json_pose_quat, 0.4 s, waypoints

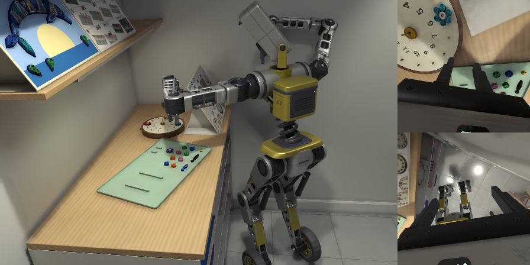R 359 -184 301, 0 0 -100, 0 -100 0, 110. L 339 437 98, 0 0 -100, -95 -33 0, 40. Base. Camera -1227 981 823, 82 -36 -44, -43 -90 -7
{"right": {"position": [0.359, -0.184, 0.301], "rotation": [0.001, -1.000, 0.000, 0.000], "gripper": 0.110}, "left": {"position": [0.339, 0.437, 0.098], "rotation": [0.000, 0.814, -0.581, 0.002], "gripper": 0.040}, "base": [0.000, 0.000, 0.000]}

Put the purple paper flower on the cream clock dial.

{"right": {"position": [0.359, -0.185, 0.302]}, "left": {"position": [0.215, 0.513, 0.075], "rotation": [0.002, 0.767, -0.641, -0.001]}}
